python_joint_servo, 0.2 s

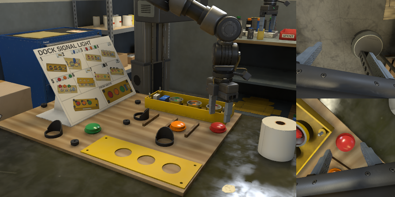R joints 84 30 -115 72 -61 3 61, 586 -315 73, 0 0 -100, 96 -29 0, 70. L joints -18 120 3 136 -58 8 144, 321 463 284, 0 0 -100, 0 -100 0, 110. Torso joints 831. Base. Camera 1095 -1083 458, -71 62 -34, 66 75 0
right.servo_j([1.468, 0.525, -2.015, 1.255, -1.070, 0.059, 1.057])
right.gripper.move(0.070)
left.servo_j([-0.318, 2.092, 0.055, 2.375, -1.011, 0.137, 2.513])
left.gripper.move(0.110)
torso.move(0.831)
base.move(0.000, 0.000, 0.000)

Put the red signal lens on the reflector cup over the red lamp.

right.servo_j([1.411, 0.504, -2.021, 1.194, -1.026, 0.049, 1.030])
